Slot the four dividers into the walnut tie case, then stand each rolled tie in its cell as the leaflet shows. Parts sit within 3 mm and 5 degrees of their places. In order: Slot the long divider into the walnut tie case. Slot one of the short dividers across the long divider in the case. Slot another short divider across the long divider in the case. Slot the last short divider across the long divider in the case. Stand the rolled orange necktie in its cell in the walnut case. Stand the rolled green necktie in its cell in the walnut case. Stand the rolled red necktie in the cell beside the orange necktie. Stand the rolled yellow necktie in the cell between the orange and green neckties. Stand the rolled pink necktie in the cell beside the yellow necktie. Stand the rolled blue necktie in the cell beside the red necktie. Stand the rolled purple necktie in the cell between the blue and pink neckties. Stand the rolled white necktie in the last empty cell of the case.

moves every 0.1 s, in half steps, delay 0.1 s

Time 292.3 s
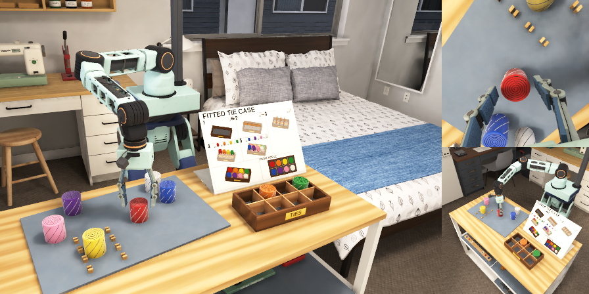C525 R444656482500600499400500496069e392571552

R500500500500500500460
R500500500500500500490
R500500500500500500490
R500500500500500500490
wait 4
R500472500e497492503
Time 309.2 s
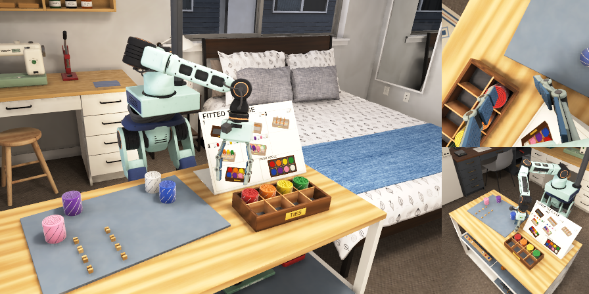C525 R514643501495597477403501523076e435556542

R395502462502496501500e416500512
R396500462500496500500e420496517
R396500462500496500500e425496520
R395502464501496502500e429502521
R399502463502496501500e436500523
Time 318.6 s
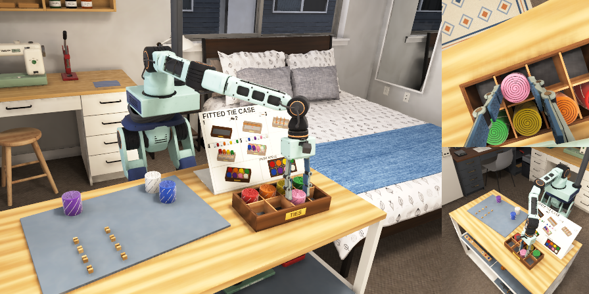C525 R571656504508598481408500461054e486575554

R499502498
hold
R500502500500500500522
hold
hold
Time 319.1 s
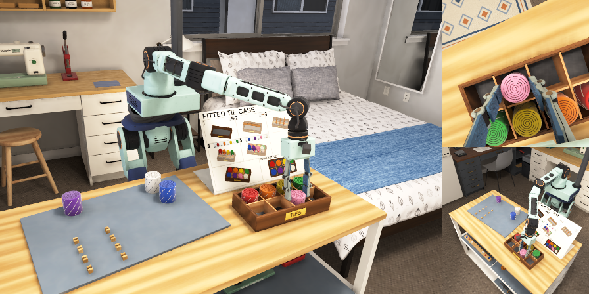C525 R571656503508598481408500461062e486576554

hold
R500496500
R500474500
R491450498
R458442497
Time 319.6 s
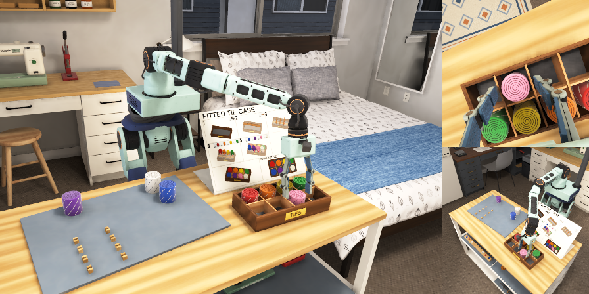C525 R571652503508598481408500461076e486574554

R422450496502500501500e410458458
R399470494e392470454
R395486495504500501500
R391496494505500503500
R391500494505500503500e400482481
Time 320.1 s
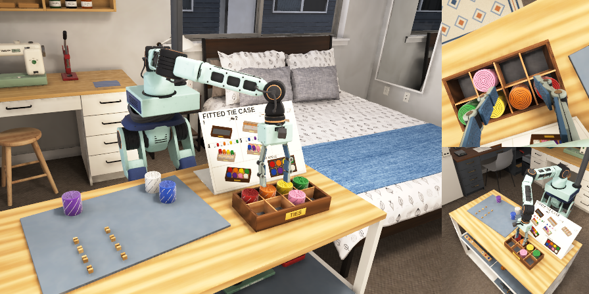C525 R548643502508598482408500461076e463564544

R389502495505500503500e397490486
R391502496507500502500
R389502497
R390502499505500503500e406486507
R393500502505500503500e408494510
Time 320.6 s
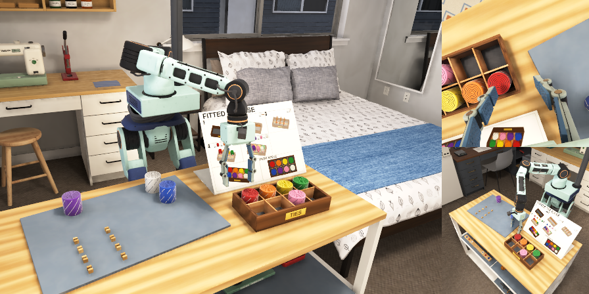C525 R518644501507599485408500461076e435559542

R391502504e407490517
R392502508504500501500e409488522
R393500512505500503500e412488528
R395500518e417492531
R397502524e417492537
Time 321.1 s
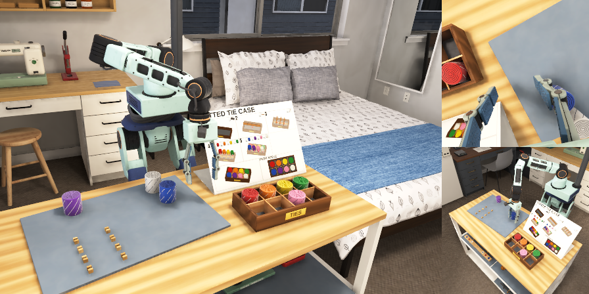C525 R489644503505599488408500461076e409556547

R397504526505500503500e418490543
R400508527e427494543
R423516521e445504533
R446522515502502501500
R473516507
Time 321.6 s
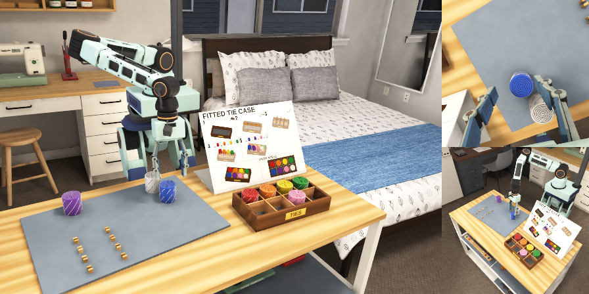C525 R464646509505599490408500461076e388555558

R492506502
hold
R500500500
R500502500
R501516504
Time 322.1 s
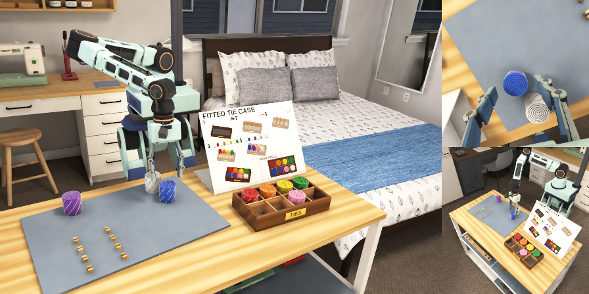C525 R462648510504599490408500462076e385555560

R502532506
R499536504
R498532501
R500518500
hold
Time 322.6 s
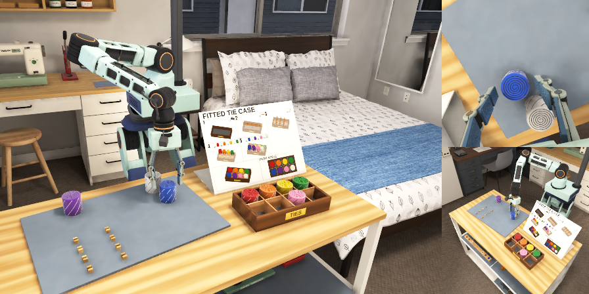C525 R462655511504599490408500462076e386558559

hold
R500498500500500500460
R499500498500500500460
R500500500500500500460
R500500500500500500460
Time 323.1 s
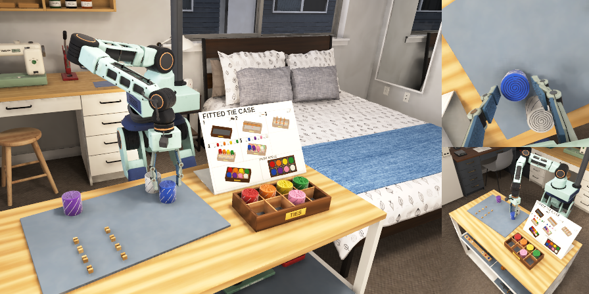C525 R462656511504599490408500462060e386558558

R500500500500500500460
R500500500500500500490
R500500500500500500490
R500500500500500500490
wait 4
R500474500e495492505
R500446500e496478509
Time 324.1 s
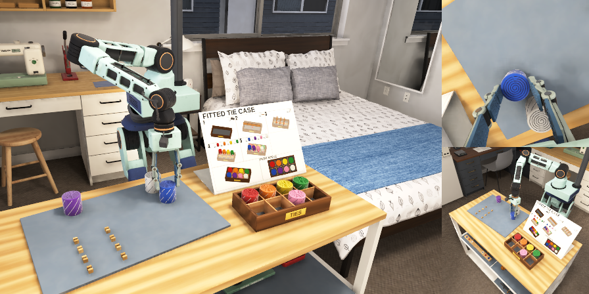C525 R462656511504599490408500462054e386558558

R504420499e499462513
R513410494e508458508
R540418487e531462492
R567440480e556478470
R588466472e575492457
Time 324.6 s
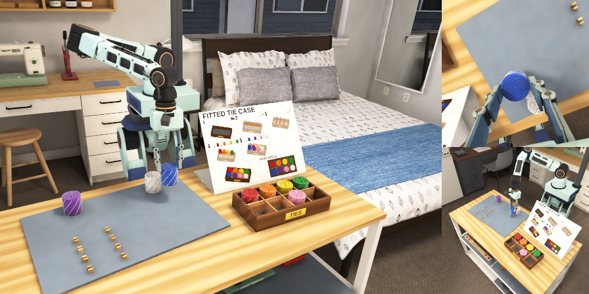C525 R466636510504599490408500462054e388550560

R596484470e585500454
R597496470e589510455
R597500470e587512462
R599502469e590516465
R599502469e594518471
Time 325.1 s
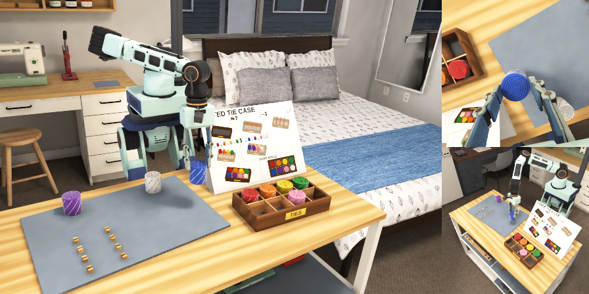C525 R491631502503600491408500462054e411550548

R596504470e595520476
R596504470e599522482
R599504469e603522489
R599504469e609522496
R596508470e610530501
